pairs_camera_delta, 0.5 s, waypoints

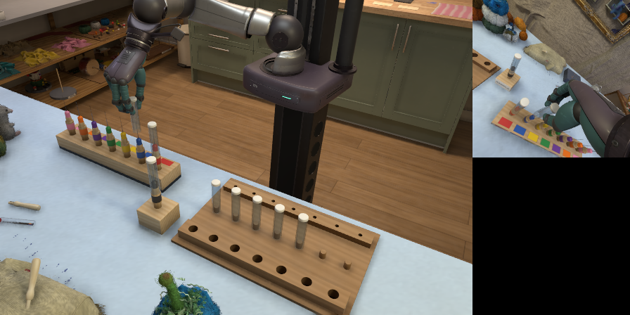R -250 -122 940, -2 82 57, -51 48 -71, 13, tips 15 30 124, 23 58 125, 7 58 125, -10 43 56, -22 42 51. Base. Camera 666, 1 -81 -58

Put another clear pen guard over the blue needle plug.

position x=+0 y=+31 z=+23 grip=-12 thumb thumb_x=+2 thumb_y=+18 thumb_z=-6 index index_x=-2 index_y=-9 index_z=-3 middle middle_x=-1 middle_y=-8 middle_z=-4 ring ring_x=+0 ring_y=+0 ring_z=+0 little little_x=+1 little_y=+0 little_z=+0 | base forward=+0 left=+0 turn_left=+0.0
